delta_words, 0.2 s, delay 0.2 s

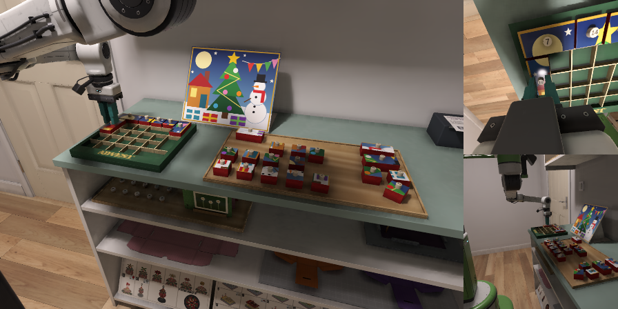R -407 409 889, 0 100 0, 96 0 -27, 19. Base. Camera 467, 0 52 85, 100 0 0

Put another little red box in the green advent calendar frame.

R right 32 up 27 near 12 tipaway 0 open 12 B500500500
